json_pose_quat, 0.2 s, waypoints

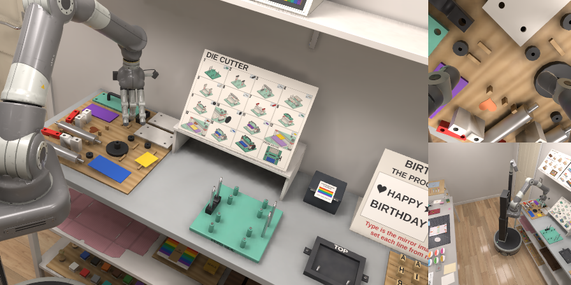R 486 414 121, -1 -3 -100, -20 -98 3, 90, tips 0 -58 176, 30 125 157, 0 55 178, -30 124 157. Camera 45 -854 1011, 45 66 -60, 88 -46 15
{"arm": {"position": [0.486, 0.414, 0.121], "rotation": [0.015, 0.995, -0.098, -0.004], "gripper": 0.090, "thumb": [0.000, -0.058, 0.176], "index": [0.030, 0.125, 0.157], "middle": [0.000, 0.055, 0.178], "ring": [-0.030, 0.124, 0.157]}}

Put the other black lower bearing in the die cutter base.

{"arm": {"position": [0.522, 0.440, 0.101], "rotation": [0.011, 0.970, -0.244, 0.002], "middle": [0.000, 0.056, 0.178], "ring": [-0.030, 0.125, 0.157]}}
